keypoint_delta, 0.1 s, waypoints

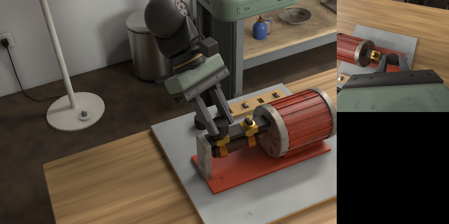R 50 561 606, 39 81 -45, -75 0 -66, 31. Camera 706, -6 65 75, 100 8 0

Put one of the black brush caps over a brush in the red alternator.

R500505500496499496504499504
